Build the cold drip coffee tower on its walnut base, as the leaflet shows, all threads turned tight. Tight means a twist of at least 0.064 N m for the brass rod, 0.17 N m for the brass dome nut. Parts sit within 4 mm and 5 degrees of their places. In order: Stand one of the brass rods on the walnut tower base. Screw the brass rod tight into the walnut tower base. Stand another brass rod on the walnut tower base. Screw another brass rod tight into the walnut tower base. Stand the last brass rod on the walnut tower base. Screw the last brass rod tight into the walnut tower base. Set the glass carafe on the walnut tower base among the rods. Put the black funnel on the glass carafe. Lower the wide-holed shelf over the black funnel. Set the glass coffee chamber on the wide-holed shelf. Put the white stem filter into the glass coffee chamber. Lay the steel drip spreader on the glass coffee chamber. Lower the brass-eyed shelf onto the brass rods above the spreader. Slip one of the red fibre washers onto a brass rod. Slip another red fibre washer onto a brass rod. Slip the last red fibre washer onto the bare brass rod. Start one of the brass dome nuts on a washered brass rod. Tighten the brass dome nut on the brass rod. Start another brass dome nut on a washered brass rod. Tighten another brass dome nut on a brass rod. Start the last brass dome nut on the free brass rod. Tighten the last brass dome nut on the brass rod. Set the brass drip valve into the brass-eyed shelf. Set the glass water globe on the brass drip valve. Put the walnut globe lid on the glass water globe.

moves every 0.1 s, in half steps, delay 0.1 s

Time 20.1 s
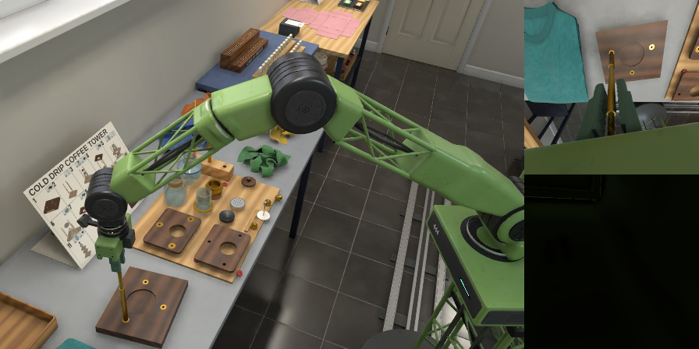C539 R437737439500600500509500600017e531608451

hold
hold
hold
hold
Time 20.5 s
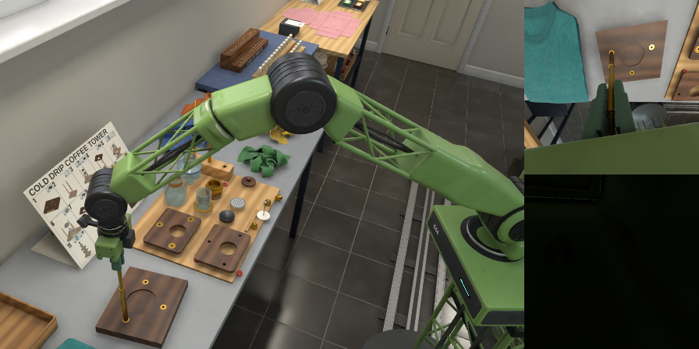C539 R437737438500600500509500600009e531608451

R500500500500518502500
R500500500500552500500
R500500500500574500500
R500500500500580500500
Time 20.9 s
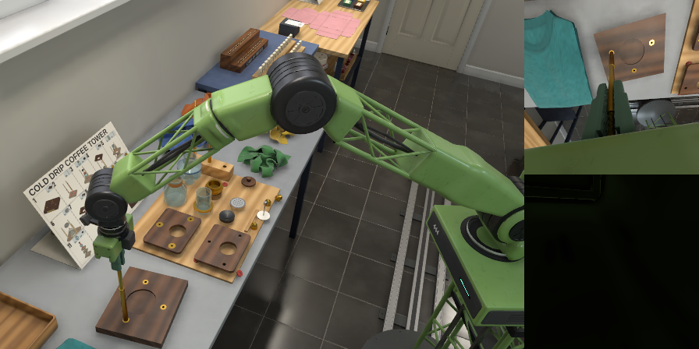C539 R437737438500600500526500597009e531608451

R500500500500582500500
R500500500500582500500
R500500500500580500500
R500500500500580500500
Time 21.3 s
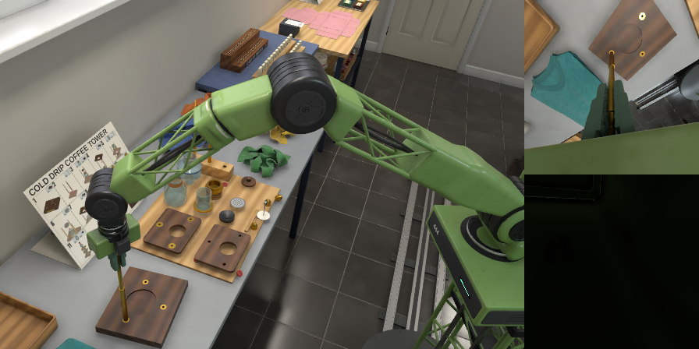C539 R437737439500600500577500564009e531608451

R500500500500582500500
R500500500500582500500
R500500500500582500500
R500500500500582500500
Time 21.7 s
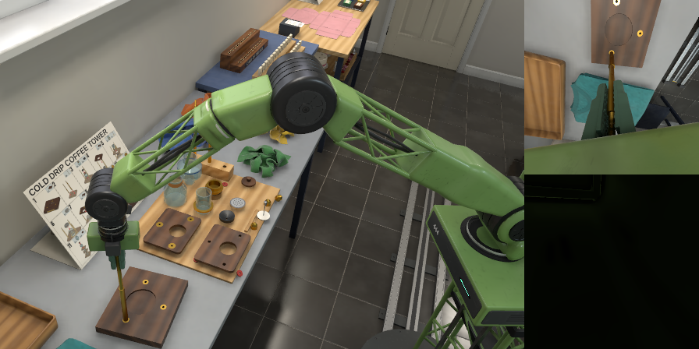C539 R437737439500600500599500515009e531608451

R500500500500580500500
R500500500500580500500
R500500500500582500500
R500500500500582500500
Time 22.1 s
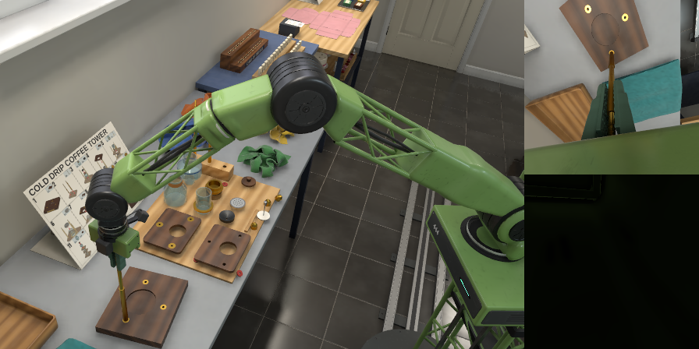C539 R437737439500600500590500456009e531608451

R500500500500582500500
R500500500500582500500
R500500500500580500500
R500500500500580500500
